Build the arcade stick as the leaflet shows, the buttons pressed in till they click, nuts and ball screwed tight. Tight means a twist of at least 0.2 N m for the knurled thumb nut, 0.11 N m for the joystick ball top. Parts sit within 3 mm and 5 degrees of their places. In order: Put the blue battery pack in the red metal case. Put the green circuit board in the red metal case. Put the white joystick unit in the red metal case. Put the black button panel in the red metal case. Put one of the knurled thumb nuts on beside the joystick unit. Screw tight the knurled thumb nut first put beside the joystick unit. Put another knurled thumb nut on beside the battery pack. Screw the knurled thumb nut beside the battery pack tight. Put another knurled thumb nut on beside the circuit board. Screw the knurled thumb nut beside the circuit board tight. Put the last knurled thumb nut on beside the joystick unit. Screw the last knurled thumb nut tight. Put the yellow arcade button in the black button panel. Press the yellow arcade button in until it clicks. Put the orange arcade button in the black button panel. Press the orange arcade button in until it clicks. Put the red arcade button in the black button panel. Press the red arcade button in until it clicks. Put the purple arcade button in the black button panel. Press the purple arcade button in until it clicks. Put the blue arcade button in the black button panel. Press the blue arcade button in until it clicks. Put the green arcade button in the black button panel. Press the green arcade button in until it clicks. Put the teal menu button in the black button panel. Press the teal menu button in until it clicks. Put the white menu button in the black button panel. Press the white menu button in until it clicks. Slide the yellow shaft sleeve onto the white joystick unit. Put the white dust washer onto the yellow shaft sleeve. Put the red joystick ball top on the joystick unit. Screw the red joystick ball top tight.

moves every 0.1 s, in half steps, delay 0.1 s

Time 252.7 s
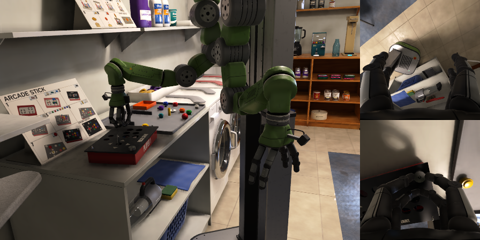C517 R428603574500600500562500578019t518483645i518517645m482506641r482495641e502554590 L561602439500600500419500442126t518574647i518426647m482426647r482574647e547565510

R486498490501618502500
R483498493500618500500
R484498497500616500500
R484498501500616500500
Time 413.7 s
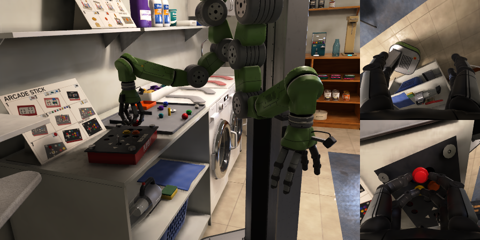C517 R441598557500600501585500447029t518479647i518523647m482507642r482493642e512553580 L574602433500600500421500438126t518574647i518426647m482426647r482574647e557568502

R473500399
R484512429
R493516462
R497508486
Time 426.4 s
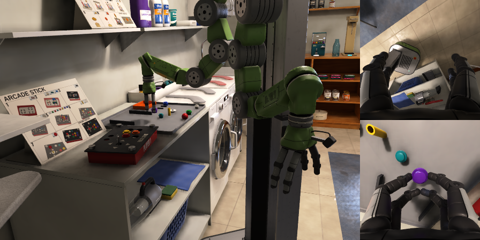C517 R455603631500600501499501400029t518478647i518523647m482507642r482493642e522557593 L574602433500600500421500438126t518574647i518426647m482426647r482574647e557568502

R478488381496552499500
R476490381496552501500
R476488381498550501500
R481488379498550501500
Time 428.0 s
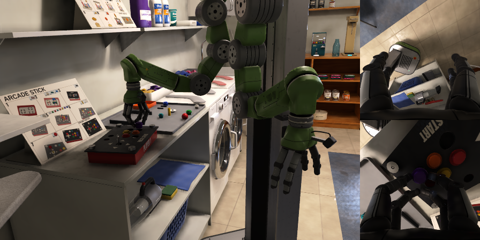C517 R447599567500600500421500439029t518478647i518523647m482507642r482493642e518562583 L574602433500600500421500438126t518574647i518426647m482426647r482574647e557568502

hold
hold
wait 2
R503498503
hold
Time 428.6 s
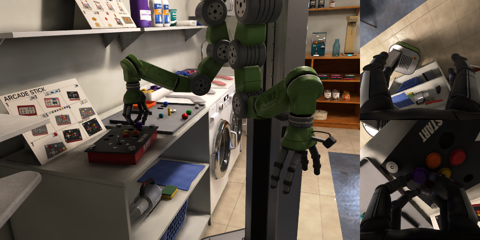C517 R447599567500600500421500438029t518478647i518523647m482507642r482493642e518562583 L574602433500600500421500438126t518574647i518426647m482426647r482574647e557568502

hold
R501500502
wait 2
R501502502
R501506502
R500508500
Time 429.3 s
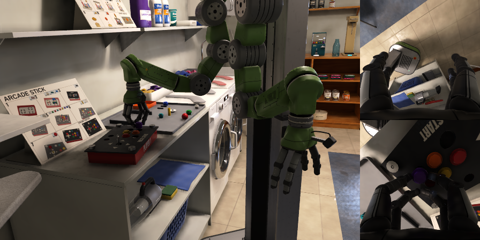C517 R447600567500600500421500438029t518478647i518523647m482507642r482493642e518563583 L574602433500600500421500438126t518574647i518426647m482426647r482574647e557568502

R500510500e503498501
R503510501
R503508501
R503508501
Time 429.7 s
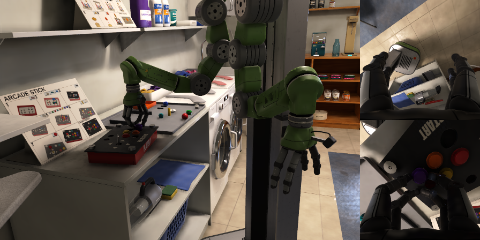C517 R447602567500600500421500438029t518478647i518523647m482507642r482493642e518563583 L574602433500600500421500439126t518574647i518426647m482426647r482574647e557567502

R501508502
hold
hold
R503500501
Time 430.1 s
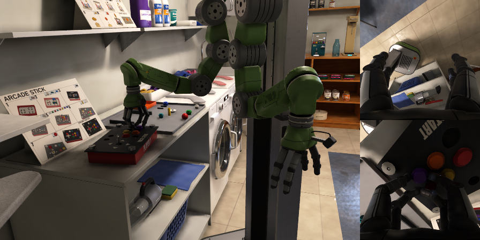C517 R447603567500600500421500438029t518478647i518523647m482507642r482493642e519563583 L574602433500600500421500438126t518574647i518426647m482426647r482574647e557567502

hold
Rt500509497i500486496
Rt500503499i500495499m500499500r500501500
R502502499t500499500i500501500m500501500r500499500
Rt500499500r500498500
Rt500499500i500503500m500502500r500498500
Rt500498500i500503500m500503500r500497500
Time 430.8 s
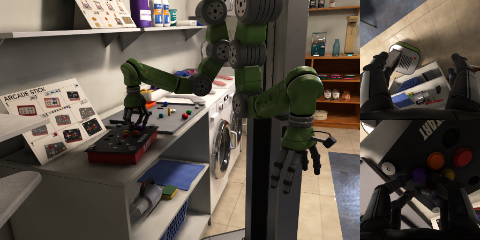C517 R447604567500600500421500438032t518476647i518524647m482508642r482492642e519563583 L574602433500600500421500438126t518574647i518426647m482426647r482574647e557567502

Rt500496500i500505500m500504500r500496500
Rt500496500i500505500
Rt500496500i500505501
Rt500497500i500504501
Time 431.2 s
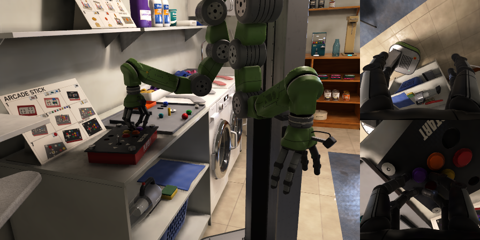C517 R447604567500600500421500438038t518473646i518527646m482512642r482488642e519563583 L574602433500600500421500438126t518574647i518426647m482426647r482574647e557567502

R501500502
R501492502
R502486499t500502500i500504501
R501488497t500504500i500499500m500507502r500493502
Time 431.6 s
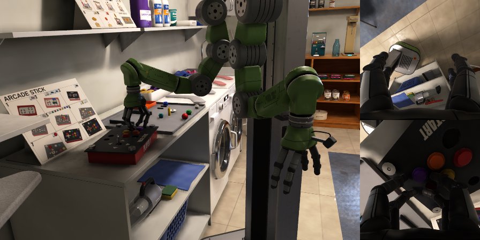C517 R447603567500600500421500439043t518470646i518530647m482512642r482488642e519563583 L574602433500600500421500438126t518574647i518426647m482426647r482574647e557567502

Rt500503500i500496499m500510503r500490503
Rm500510503r500489503
Rm500507503r500492503
Rt500502500i500498500m500501502r500500502
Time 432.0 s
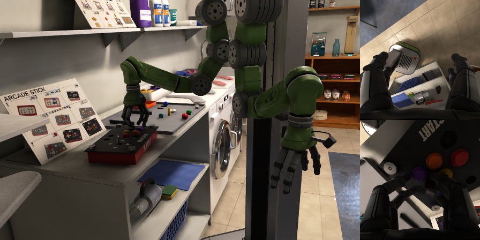C517 R447602567500600500421500438037t518474646i518527646m482523645r482477646e518562583 L574602433500600500421500438126t518574647i518426647m482426647r482574647e557567502

R501500502t500505500i500496500m500498501
R501502502i500496500m500496500r500504500
Rt500505500i500496500m500495500r500505500
R503502501t500505500i500496500
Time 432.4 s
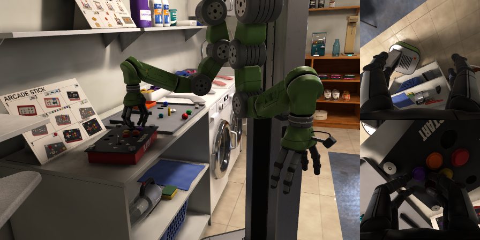C517 R447602567500600500421500438028t518479646i518523646m482520646r482480647e518563583 L574602433500600500421500438126t518574647i518426647m482426647r482574647e557567502

R503504501i500496500
R503508501t501500500i500499500
R502510499t500503499i500495499m500494498r500506498
R502512499t500505498i500493498m500492497r500509497
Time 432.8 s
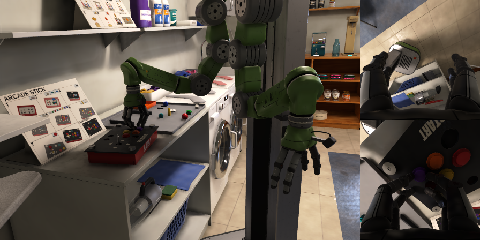C517 R447603567500600500421500438022t518482646i518520646m482518646r482483647e519563583 L574602433500600500421500438126t518574647i518426647m482426647r482574647e557567502

R503512501t500506498i500492498m500492497r500509497
Rt500508498i500491497m500493498r500507498
R501500502i500489497m500495499r500505498
R501492502t500510497i500488496m500495498r500505498
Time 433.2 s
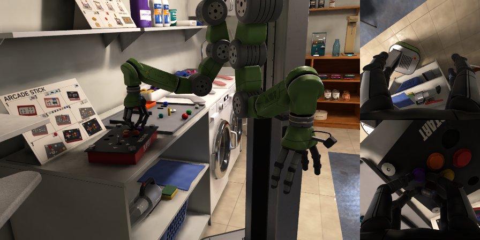C517 R447603567499600500421499438021t518482646i518519645m482508643r482493643e519563583 L575602433500600500421500438126t518574647i518426647m482426647r482574647e557567502

R500492500t500509497i500489497m500497499r500503499
R500494500500498500500t500505499i500492498m500501501r500499501
Rt500502499i500499500m500503501r500497501
Rt500499501i500501501m500504502r500496502
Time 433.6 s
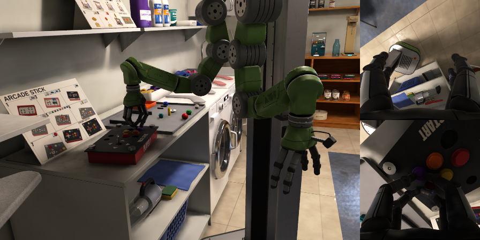C517 R447602567500600500422500438010t518488645i518514645m482508644r482493644e518563583 L574602433500600500421500438126t518574647i518426647m482426647r482574647e557567502

R503498503t500498501i500502501m500504502r500496502
R505484515500496500500t500494501i500505501m500507502r500493502
R506472536500490500500t500488501i500511501m500514501r500486501e509474507 Le500502500
R509478575500478500500t500485501i500514501m500517501r500482501
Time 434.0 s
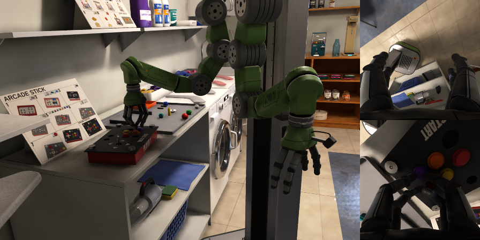C517 R447600569500600500423500436018t518483646i518517646m482514646r482487646e519560584 L574602433500600500421500438126t518574647i518426647m482426647r482574647e557568502

R511494611500468500500t500488501m500514501r500485501
R510504628500462500500
R510504632502460499500t500498500
R517504629502462499500
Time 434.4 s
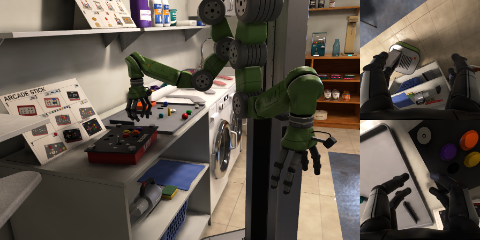C517 R449599593500600499441499419044t518470647i518529647m482530647r482470647e522557588 L574602433500600500421500438126t518574647i518426647m482426647r482574647e557568502

R526504629503462501500
R530504629503460501500
R530502629502460499500
R526502631502462499500
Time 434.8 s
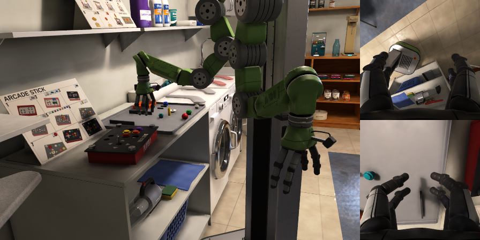C517 R454600621500600499467499406044t518470647i518530647m482530647r482470647e522555592 L574602433500600500421500438126t518574647i518426647m482426647r482574647e557568502

R520502631504462501500
R518502631504460501500
R518504631502460499500
R520504631502460499500
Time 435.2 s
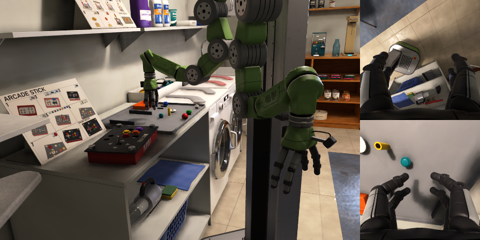C517 R459600649500600499496499400044t518470647i518530647m482530647r482470647e515552603 L574602433500600500421500438126t518574647i518426647m482426647r482574647e557568502

R520502631503460501500
R520500631503462501500
R520500631504462501500
R521500633504460501500
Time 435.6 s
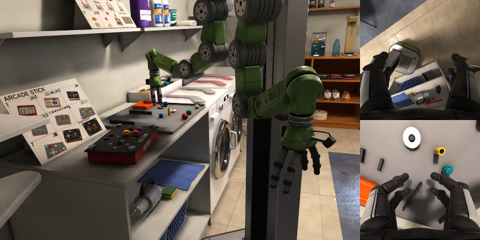C517 R463601677500600498525498403044t518470647i518530647m482530647r482470647e509546620 L574602433500600500421500438126t518574647i518426647m482426647r482574647e557568502

R520502631503460501500
R519500627503462501500
R517500617504466501500
R513498591505472502500
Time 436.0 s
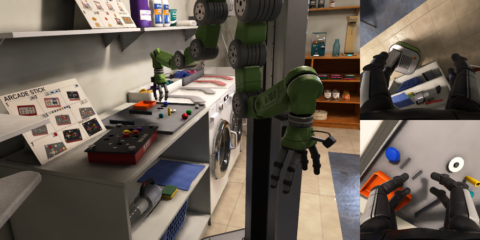C517 R467602705501600498551498414045t518470647i518530647m482530647r482469647e504534641 L574602433500600500421500438126t518574647i518426647m482426647r482574647e557568502

R509496563503480503500
R505494532
hold
hold
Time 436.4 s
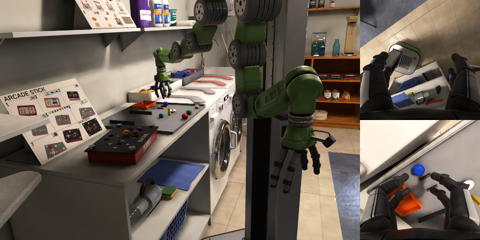C517 R468602717500600499561499421045t518470647i518530647m482530647r482469647e503528649 L574602433500600500421500438126t518574647i518426647m482426647r482574647e557568502

R501498497502500499500
hold
hold
hold
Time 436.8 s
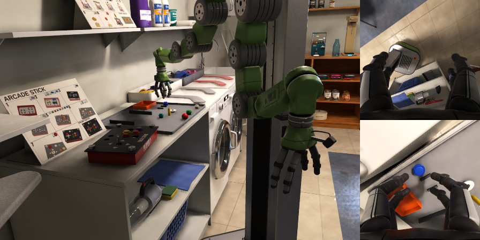C517 R468602716500600500561499421045t518470647i518530647m482530647r482469647e503529648 L574602433500600500421500438126t518574647i518426647m482426647r482574647e557568502

hold
R501496496
hold
hold
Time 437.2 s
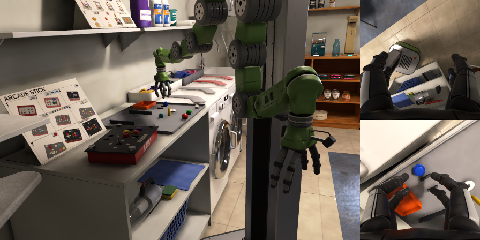C517 R468602716500600500561499421045t518470647i518530647m482530647r482469647e503529648 L574602433500600500421500438126t518574647i518426647m482426647r482574647e557568502

hold
R499516498
R497534497501498502500
R497544497
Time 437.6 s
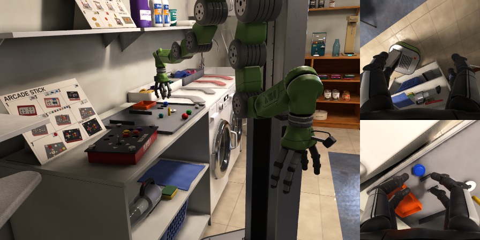C517 R468606716500600500562500421045t518470647i518530647m482530647r482469647e502529649 L574602433500600500421500438126t518574647i518426647m482426647r482574647e557568502

R501542497
R501534497
R501524497
R501512497
